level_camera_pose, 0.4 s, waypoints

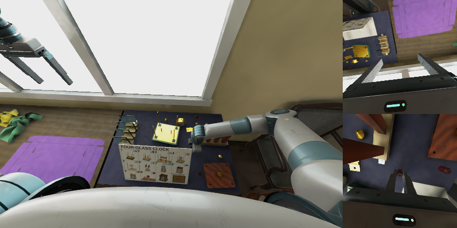R 153 819 275, 0 100 -1, 1 -1 -100, 21. L -520 329 417, 0 100 0, -100 0 7, 128. Base. Camera 1636, 0 81 58, 100 0 0
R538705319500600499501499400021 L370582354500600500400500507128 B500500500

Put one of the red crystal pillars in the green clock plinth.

R538700320500600500502500400000
